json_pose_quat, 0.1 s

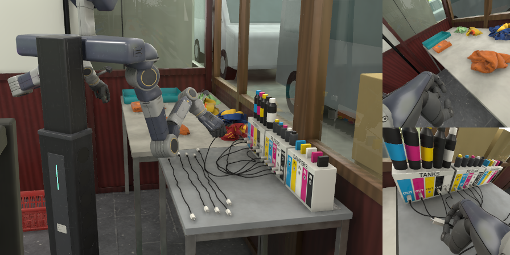R 492 -333 95, 39 0 -92, -11 -99 -5, 0, tips 17 38 106, 19 52 107, 6 44 63, -10 41 57, -22 41 52. L 452 267 195, 11 -23 -97, -91 -42 0, 7, tips 18 -31 106, 18 -63 108, 7 -44 74, -10 -40 66, -21 -40 59. Base. Camera -1259 -1146 692, 84 46 -28, 48 -88 0
{"right": {"position": [0.492, -0.333, 0.095], "rotation": [0.014, -0.978, 0.060, -0.199], "gripper": 0.000, "thumb": [0.017, 0.038, 0.106], "index": [0.019, 0.052, 0.107], "middle": [0.006, 0.044, 0.063], "ring": [-0.010, 0.041, 0.057], "little": [-0.022, 0.041, 0.052]}, "left": {"position": [0.452, 0.267, 0.195], "rotation": [0.069, 0.835, -0.534, 0.110], "gripper": 0.007, "thumb": [0.018, -0.031, 0.106], "index": [0.018, -0.063, 0.108], "middle": [0.007, -0.044, 0.074], "ring": [-0.010, -0.040, 0.066], "little": [-0.021, -0.040, 0.059]}, "base": [0.000, 0.000, 0.000]}

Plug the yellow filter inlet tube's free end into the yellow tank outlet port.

{"right": {"position": [0.509, -0.360, 0.103], "rotation": [-0.005, -0.957, 0.210, -0.199], "gripper": 0.001, "thumb": [0.021, 0.061, 0.090], "index": [0.023, 0.031, 0.091], "middle": [0.006, 0.045, 0.062], "ring": [-0.010, 0.043, 0.056], "little": [-0.021, 0.041, 0.052]}, "left": {"position": [0.452, 0.267, 0.194], "index": [0.018, -0.064, 0.108], "middle": [0.007, -0.044, 0.073]}}
